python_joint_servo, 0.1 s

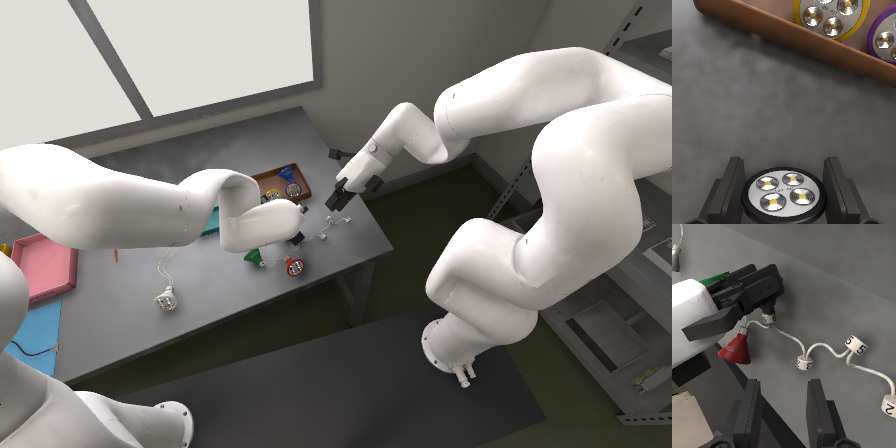R joints -51 3 55 132 47 66 -52, 441 -160 107, -18 69 -70, 38 -60 -70, 29. L joints 49 12 -4 132 -62 24 128, 446 -16 38, 53 -2 -84, 39 -88 27, 48. Camera -32 -20 696, 56 -16 -81, -27 -96 0
right.servo_j([-0.893, 0.059, 0.954, 2.312, 0.821, 1.148, -0.901])
right.gripper.move(0.029)
left.servo_j([0.851, 0.206, -0.068, 2.303, -1.083, 0.411, 2.240])
left.gripper.move(0.048)

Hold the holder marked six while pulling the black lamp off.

right.servo_j([-0.838, 0.043, 0.995, 2.360, 0.894, 1.076, -0.894])
left.servo_j([0.795, 0.187, -0.084, 2.346, -1.058, 0.251, 2.214])
left.gripper.move(0.039)
